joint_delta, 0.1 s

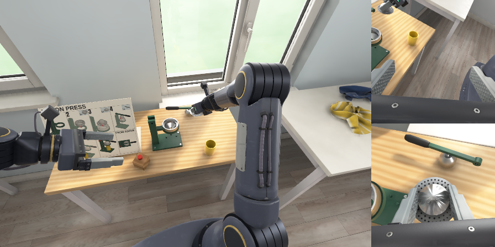R joints 0 40 -23 92 62 15 96, 639 -320 197, 65 10 -75, 15 -99 0, 43. L joints -8 4 -6 115 45 65 88, 370 63 407, 5 -86 -51, -96 -18 22, 110. Torso joints 529. Base. Camera 47 -29 801, 63 -24 -74, -36 -93 0

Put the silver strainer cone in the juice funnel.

R452482513550506456509491
